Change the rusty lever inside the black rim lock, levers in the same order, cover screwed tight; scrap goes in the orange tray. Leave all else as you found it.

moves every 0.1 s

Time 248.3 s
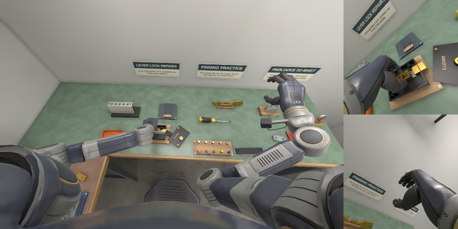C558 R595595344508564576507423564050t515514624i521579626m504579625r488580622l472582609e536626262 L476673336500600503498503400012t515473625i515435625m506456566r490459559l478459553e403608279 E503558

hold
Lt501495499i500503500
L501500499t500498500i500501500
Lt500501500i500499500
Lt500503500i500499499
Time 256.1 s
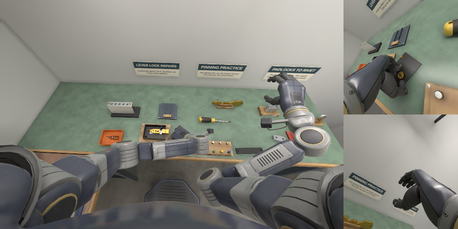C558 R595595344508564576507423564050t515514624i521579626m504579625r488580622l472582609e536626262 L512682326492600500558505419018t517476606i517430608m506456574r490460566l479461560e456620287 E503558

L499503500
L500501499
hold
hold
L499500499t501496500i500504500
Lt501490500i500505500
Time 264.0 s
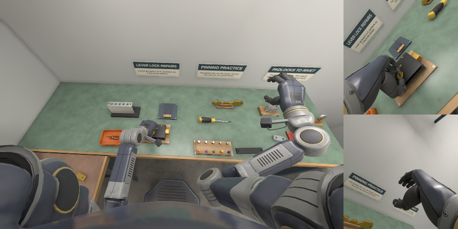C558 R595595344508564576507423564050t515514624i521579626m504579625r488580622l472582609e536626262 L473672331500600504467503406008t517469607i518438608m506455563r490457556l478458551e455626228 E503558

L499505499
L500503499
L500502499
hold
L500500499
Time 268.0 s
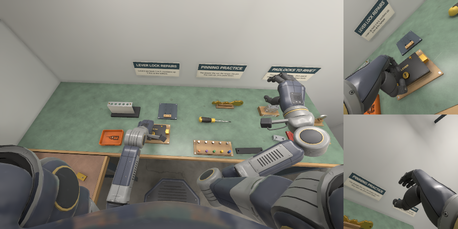C558 R595595344508564576507423564050t515514624i521579626m504579625r488580622l472582609e536626262 L470669330498600502499502400011t517472606i518436608m506457574r490460566l479461559e457625226 E503558

L489498497499454499500t500498500
L488498497500453499500t500497500
L488498498500453499500t500500499i500502499
L489497498500454499500t500499500i500500499
L488499497499460499500t500499499i500502499
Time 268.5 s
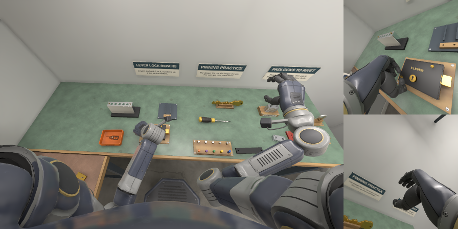C558 R595595344508564576507423564050t515514624i521579626m504579625r488580622l472582609e536626262 L465668329500600501575501434007t517470606i518439607m506457574r490460566l479461559e453629239 E503558

L488500496499467500500t501496499i501504499m500500498r500500498l500499499e448503563
L492499497499478500500t500499500i500499500m500500501r499500500l500500501e467498546
L498497498499488499500t500500501i500498501r500500501l500500501e486498525
hold
hold
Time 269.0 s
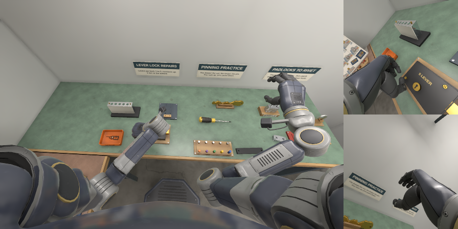C558 R595594344508564576507423564050t515514624i521579626m504579625r488580622l472582609e536626262 L462667328500600500594500465005t518468606i518438608m506457575r490460566l479461560e439629258 E503558

L500500499500500500500
hold
hold
Le491498508
Le482495517
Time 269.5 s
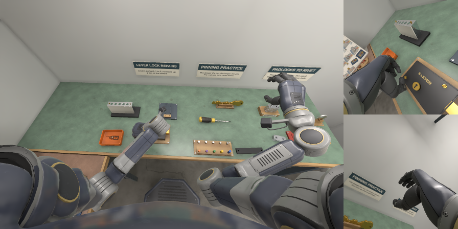C558 R595594344508564576507423564050t515514624i521579626m504579625r488580622l472582609e536626262 L462667328500600500594500465005t518468606i518438608m506457575r490460566l479461560e437629259 E503558

Le476492523
Le475489526
Le475486529
Le476484531
Le479482532
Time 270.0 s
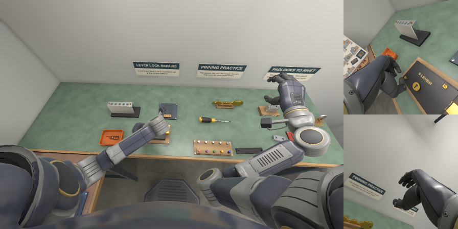C558 R595595344508564576507423564050t515514624i521579626m504579625r488580622l472582609e536626262 L461668328500600500594501465006t518468606i518438608m506457575r490460566l479461560e424623273 E503558

Le481480532
Le484478532
Le487476532
Le489474532
Le493475529
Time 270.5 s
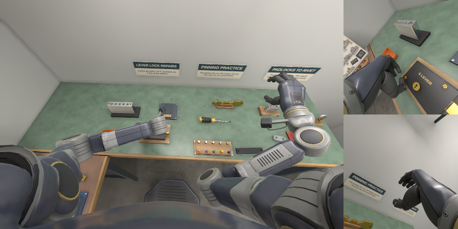C558 R595595344508564576507423564050t515514624i521579626m504579625r488580622l472582609e536627262 L462668328500600500594500465006t518468606i518438608m506457575r490460566l479461560e416610290 E503558

hold
hold
hold
hold
L500500499
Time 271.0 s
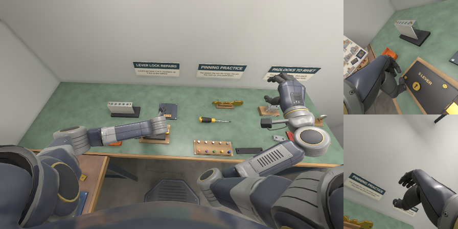C558 R595595344508564576507423564050t515514624i521579626m504579625r488580622l472582609e536627261 L462668328500600500594500465006t518468606i518438608m506457575r490460566l479461560e415607294 E503558

L500501499
L500504499
L500507499e500499502
L500509499
L500509499
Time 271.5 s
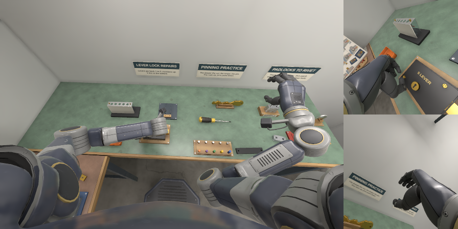C558 R595595344508564576507423564050t515514624i521579626m504579625r488580622l472582609e536626262 L462670328500600500594500465006t518468606i518438608m506457575r490460566l479461560e415607294 E503558

L500509499500500499500
L500508499
hold
L500502499
Lt500496500i500504500
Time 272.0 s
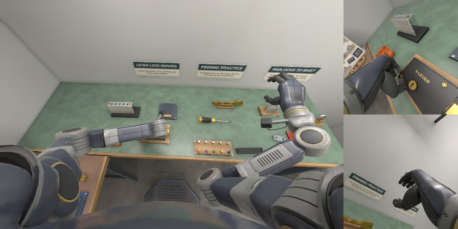C558 R595594344508564576507423564050t515514624i521579626m504579625r488580622l472582609e536626262 L462674328501600500594499465006t518468606i518438608m506457575r490460566l479461560e416608293 E503558

Lt500495500i500505500
Li500505500
Li501505500
L500499499t500503500i501505500
Lt500502499i500502499m500500499
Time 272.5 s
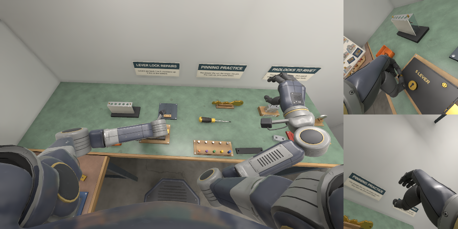C558 R595594344508564576507423564050t515514624i521579626m504579625r488580622l472582609e536626262 L462674328500600500594500465000t518465607i519444609m506457575r490460566l479461560e416608293 E503558

Lt501497497i501504496m500500498r500500498l500499498
Lt501492496i501507495m500500497r500500497l501500497
Li502508495m500500497r500500497l501500497
Lt501492496i502509495m500500497r500500497l501500497
Lm500500497r500500497
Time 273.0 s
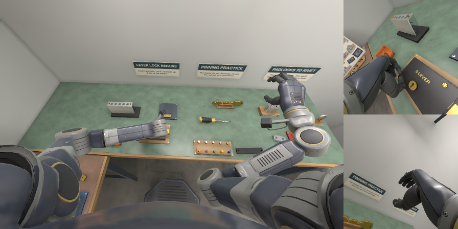C558 R595594344508564576507423564050t515514624i521579626m504579625r488580622l472582609e536627262 L462674328501600500594499465000t518464605i520445608m507457570r490460562l479461556e416608293 E503558

Lt501492497m500500497r500500497l500500498
Lm500500497r500500497l500500498
hold
Li500510494m500500497r500499497l500499498
L500500499500504500500
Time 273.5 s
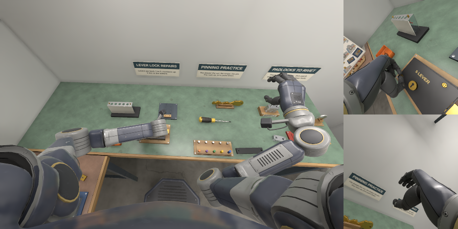C558 R595595344508564576507423564050t515514624i521579626m504579625r488580622l472582609e536626262 L462674328501600500593499464000t517463606i519444608m507457566r491460558l479460553e416608293 E503558

L500500500500524500500e485485506
L500500500501544500500m500499498r499499499l500499499e471468512
L500500500501554500500
L500500500500556500500e469449514
L500500500500556500500m500499499r500499499l500499499
